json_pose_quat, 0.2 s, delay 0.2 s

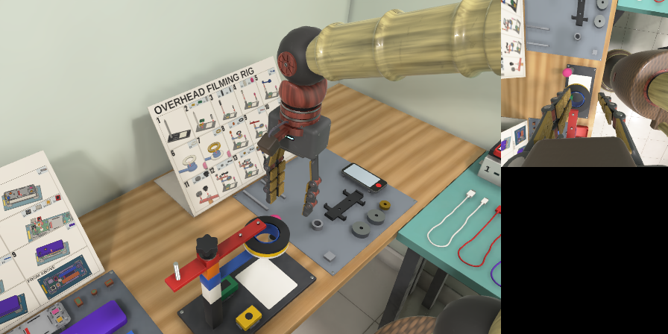R 397 7 255, 0 1 -100, -98 -18 0, 59. Base. Camera 32 440 795, 57 -52 -64, -67 -74 0
{"arm": {"position": [0.397, 0.007, 0.255], "rotation": [0.006, -0.768, 0.640, 0.003], "gripper": 0.059}, "base": [0.000, 0.000, 0.000]}

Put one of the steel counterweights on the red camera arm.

{"arm": {"position": [0.387, -0.086, 0.210], "rotation": [0.001, -0.842, 0.540, -0.003]}}
